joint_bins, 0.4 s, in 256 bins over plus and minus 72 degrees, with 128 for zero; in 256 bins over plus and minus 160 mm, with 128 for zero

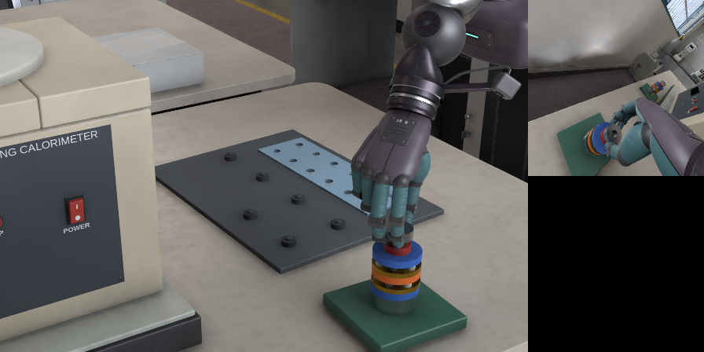R joints -61 52 -27 98 -71 -10 92, 495 373 128, 0 0 -100, 85 52 0, 28, tips 15 24 124, 24 67 125, 6 67 125, -10 40 63, -21 40 56. Torso joints 727. Base. Camera 1063 1105 631, -42 -80 -43, -88 47 -1

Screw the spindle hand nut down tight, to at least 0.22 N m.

137 129 158 114 155 193 149 34 128 128 128 128 128 128 128 128 128 128 128 127 128 128 127 129 128 128 128
